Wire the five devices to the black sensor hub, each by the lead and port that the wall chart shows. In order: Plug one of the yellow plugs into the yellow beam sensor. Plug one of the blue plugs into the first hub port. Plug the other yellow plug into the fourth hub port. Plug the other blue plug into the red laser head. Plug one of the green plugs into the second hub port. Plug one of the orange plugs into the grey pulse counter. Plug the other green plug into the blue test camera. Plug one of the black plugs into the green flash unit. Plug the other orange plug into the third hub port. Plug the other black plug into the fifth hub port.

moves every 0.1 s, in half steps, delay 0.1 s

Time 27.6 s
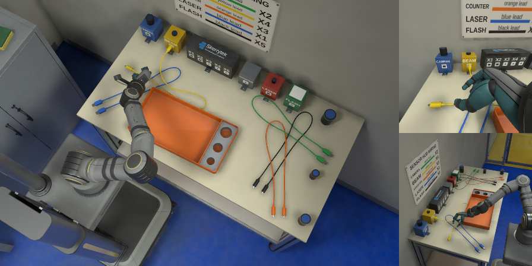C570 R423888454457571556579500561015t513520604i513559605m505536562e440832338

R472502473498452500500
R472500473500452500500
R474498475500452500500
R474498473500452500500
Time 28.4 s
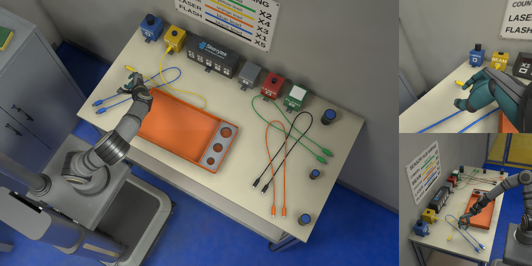C570 R412889443435572524534500594015t513520604i513559605m505536562e422808347

R469502472500450500500
R470502474500452500500
R468502474498452498500
R468502474498452498500
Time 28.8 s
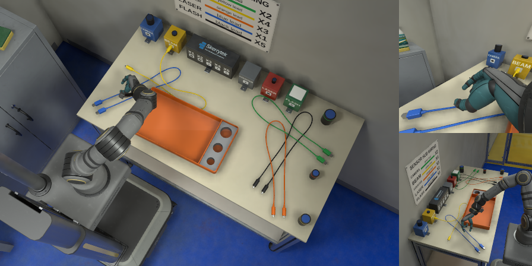C570 R406889437431572502502500600015t513520604i513559605m505536562e423808351

R468502474500452498500
R468504474500452500500
R470508474500452500500
R467512472500454500500
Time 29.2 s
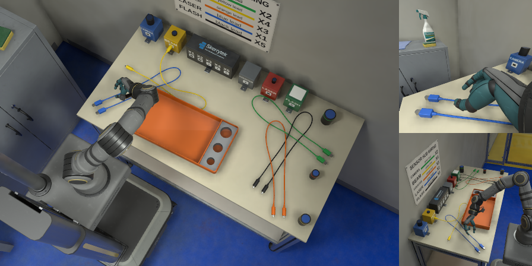C570 R401890432434573482474500597015t513520604i513559605m505536562e424810355

R462518467500460500500
R459524464500468500500
R459534462500480500500
R461538463
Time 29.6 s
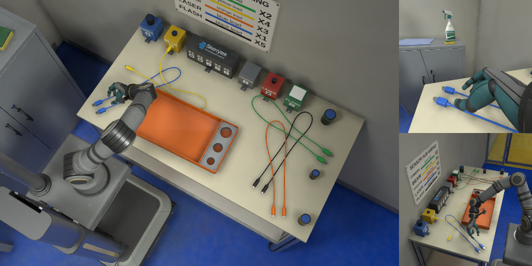C570 R395893426439573470456500590015t513520604i513559605m505536562e425812358

R474528475
R487514487
hold
hold
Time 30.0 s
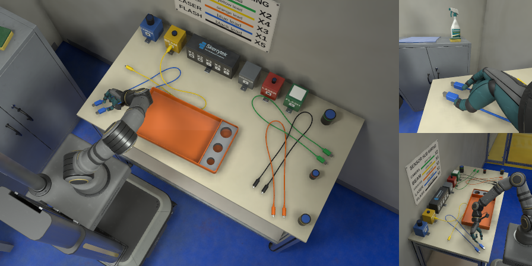C570 R391898422440573469454500589015t513520604i513559605m505536562e426813357

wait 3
R489508496
R476518493500502500500
R472526492
R478528493
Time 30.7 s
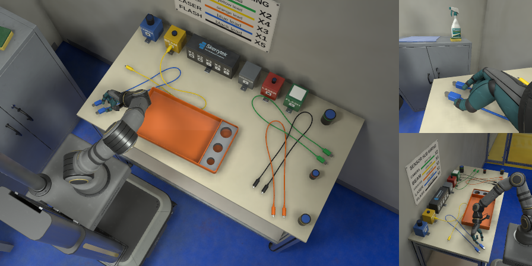C570 R388900421439573469454500589015t513520604i513559605m505536562e426813357

R487528495
R491528496
R495520497
hold
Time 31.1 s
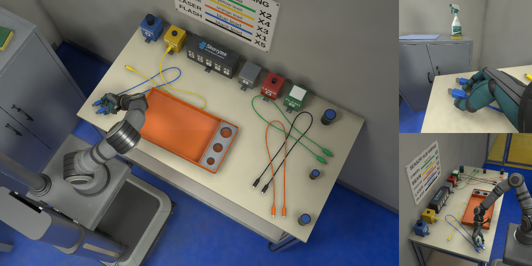C570 R386904420439573469455500589015t513520604i513559605m505536562e428815358

hold
Rt500501500i500498500
Rt500503500i500496500
hold
Rt500503501i500495500
Rt500503501i500495500
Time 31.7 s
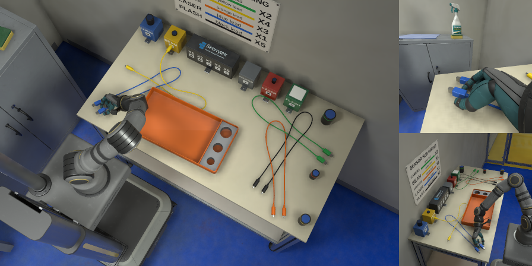C570 R385905420439573469455500589012t513522604i513556605m505536562e429816358

Rt499503500i500495500
Rt499505500i500495500
Rt499505500i500495500
Rt499503500i500498500
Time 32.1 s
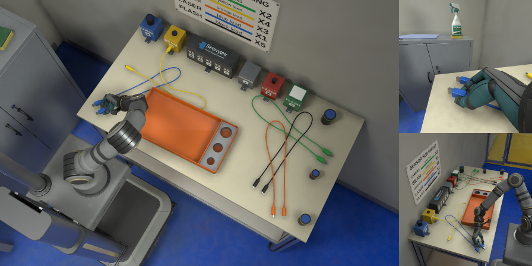C570 R386905420439573469455500589006t514525605i513551606m505536563e429816358

Rt500510497i502490496m500500499
Rt501519492i503481491m500500497
Rt501523490i504478489
R500498502t500515494i502486494m500500497
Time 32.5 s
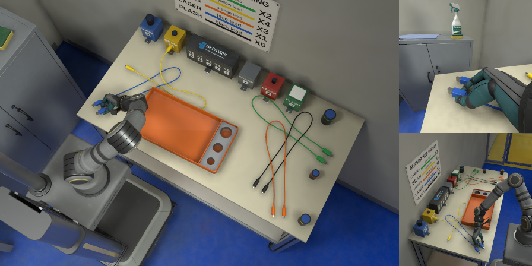C570 R386905420439573469455500589003t514527605i513549605m505536561e429816358

R500478502t500512496i502490496m500500497
R500456502
R500444500m500500497
R500448498
